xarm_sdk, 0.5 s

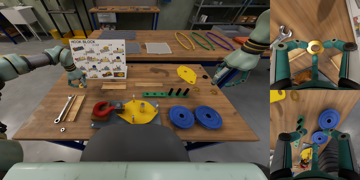R 414 -407 1056, 0 0 -100, -98 18 0, 50, tips 0 -33 147, 28 17 146, -28 16 147. L 551 388 874, 0 0 -100, 100 -8 0, 43, tips 0 31 133, 24 -14 133, -25 -15 133. Base. Head 0 50. Camera 103 0 1360, 64 0 -77, 0 -100 0
right.set_servo_cartesian([414.1, -407.1, 1056.2, -179.9, 0.0, -100.3])
right.set_gripper_position(296)
right.move_thumb(0.0, -33.1, 147.1)
right.move_index(27.9, 16.6, 146.4)
right.move_middle(-28.4, 16.3, 146.8)
left.set_servo_cartesian([551.2, 387.7, 874.3, 179.9, -0.1, 85.1])
left.set_gripper_position(255)
left.move_thumb(0.0, 30.9, 132.7)
left.move_index(24.3, -14.0, 133.1)
left.move_middle(-25.0, -14.5, 132.9)
base.move(0.0, 0.0, 0.0)
head.move(0.1, 49.9)

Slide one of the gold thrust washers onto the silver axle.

right.set_servo_cartesian([414.3, -407.5, 1056.0, -179.9, 0.0, -100.3])
right.set_gripper_position(300)
right.move_index(28.3, 16.7, 146.5)
right.move_middle(-28.6, 16.3, 146.8)
left.set_servo_cartesian([501.4, 277.1, 937.5, 180.2, -0.1, 65.2])
left.set_gripper_position(167)
left.move_thumb(0.0, 22.9, 128.7)
left.move_index(13.2, -6.9, 127.1)
left.move_middle(-13.0, -7.4, 126.9)
base.move(0.0, 0.1, 0.0)
